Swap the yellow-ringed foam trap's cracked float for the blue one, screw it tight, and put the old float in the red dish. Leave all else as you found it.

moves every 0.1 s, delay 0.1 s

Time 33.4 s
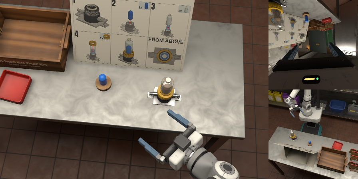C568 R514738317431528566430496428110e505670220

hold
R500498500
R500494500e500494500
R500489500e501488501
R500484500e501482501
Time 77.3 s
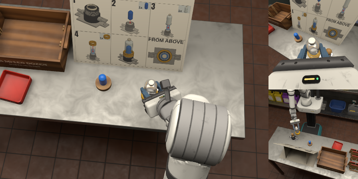C568 R510767357469561573592500540041e524644295

R491539493500506499500
R494528496500503500500
R497519498500502500500
R500514499
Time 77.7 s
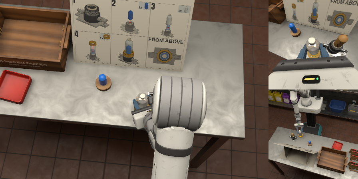C568 R506782354475561575595499533041e521653305

R500511500
R500506500
hold
hold
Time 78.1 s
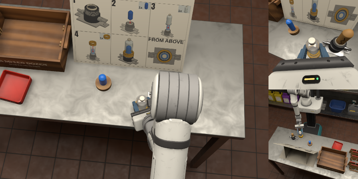C568 R506786354475561575595500532041e521658309

R500500500500500500500
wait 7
R500500500500500500515
hold
hold
hold
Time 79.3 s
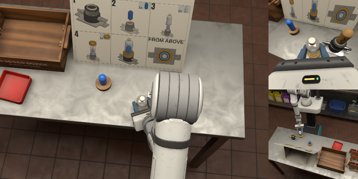C568 R506786354475561575595500532051e521658309

hold
hold
hold
R501499496
R503498490499500500500
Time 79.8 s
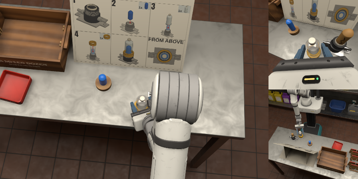C568 R506786354475561575595500532056e521658309

R510495482499500500503
R519490475
R529485480499501500500
R538481495499502500500
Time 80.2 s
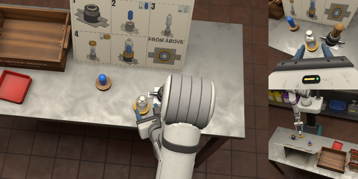C568 R512783346475562575595500531059e526655307

R540482515
R535486532499501500500
R523492539
R509499537500501499483
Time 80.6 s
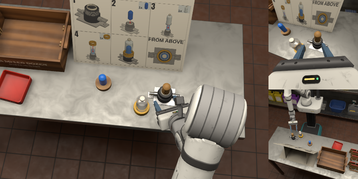C568 R528776354477563574596500529059e536648297

R499503529
R496503520500501500500
R497502511
hold
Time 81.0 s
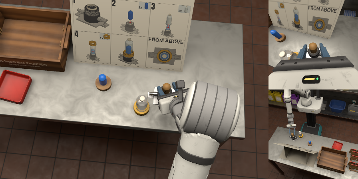C568 R528777366478563574596500529042e535651300

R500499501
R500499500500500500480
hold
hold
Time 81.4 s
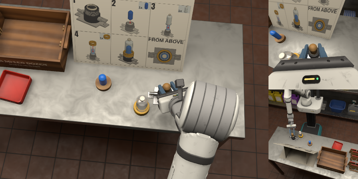C568 R528777366478563574596500528029e534651300

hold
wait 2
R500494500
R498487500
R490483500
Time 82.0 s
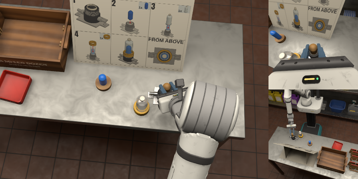C568 R528776366478563574596500528027e534650300

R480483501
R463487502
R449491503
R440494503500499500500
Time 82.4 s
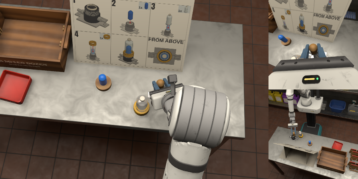C568 R519770367478563574596500528027e526645296

R437497503
R437499503500499500500
R437499503
R436500503500498500500
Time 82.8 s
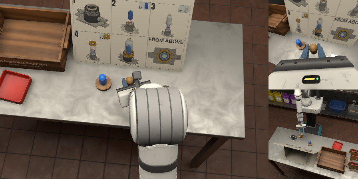C568 R489768368478563574596500529027e503644295

R436500503
R437501503
R437502503500499500500
R437503503500498500500
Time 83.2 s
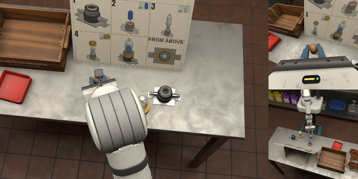C568 R464768369477563574595500530027e490646294

R437502503
R437503503
R436504503500499500500
R436505503
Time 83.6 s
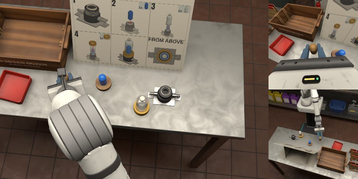C568 R433770371476563573595500532027e470653291

R437505503500499500500
R437506503
R438507503501499501500
R445509503
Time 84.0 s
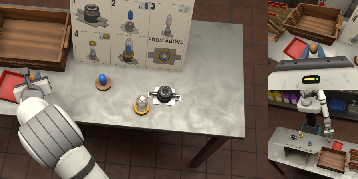C568 R409772372475563573595499532027e459660290

R454510502500499500500
R469510501
R483508501
R493505501
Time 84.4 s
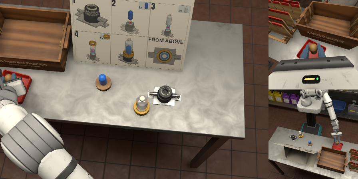C568 R388776373474563573594499533027e449670289

hold
hold
R501499500
hold
hold
